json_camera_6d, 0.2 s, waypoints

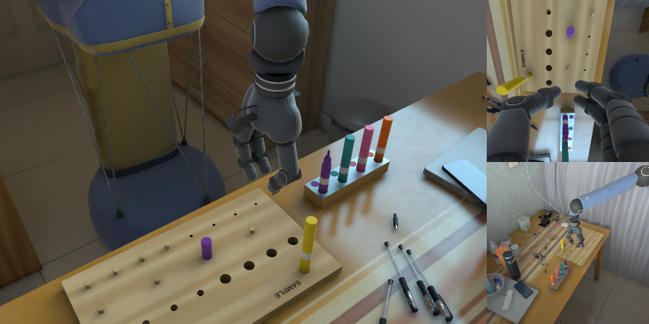R 39 22 806, -4 74 67, -57 -56 60, 23, tips 0 -24 177, 15 22 178, -15 22 178. Base. Camera 686, 0 -77 -64
{"arm": {"position": [0.039, 0.022, 0.806], "rotation": [-0.820, 0.360, -0.444, -0.571, -0.564, 0.597], "gripper": 0.023, "thumb": [0.000, -0.024, 0.177], "index": [0.015, 0.022, 0.178], "middle": [-0.015, 0.022, 0.178]}, "base": [0.000, 0.000, 0.000]}

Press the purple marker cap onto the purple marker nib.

{"arm": {"position": [-0.004, 0.053, 0.792], "rotation": [-0.821, 0.358, -0.446, -0.570, -0.565, 0.596], "gripper": 0.024, "thumb": [0.000, -0.024, 0.177], "index": [0.015, 0.023, 0.178], "middle": [-0.015, 0.022, 0.178]}, "base": [0.000, 0.000, 0.000]}
